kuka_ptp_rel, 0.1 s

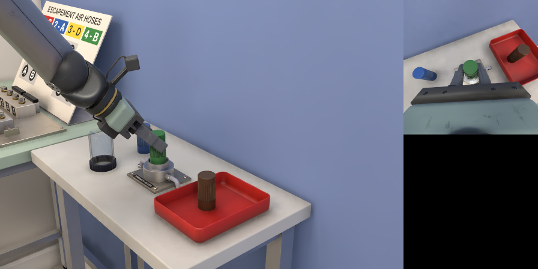R joints -19 22 3 117 -83 29 -68, 601 115 81, 67 -23 -70, -32 -95 1, 30. Torso joints 415. Camera 130 -588 444, 59 71 -38, 77 -64 0

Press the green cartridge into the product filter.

PTP_REL {A1 -0.09, A2 0.28, A3 -0.11, A4 0.07, A5 -0.61, A6 -0.07, A7 0.70}
GRIP(20.8)
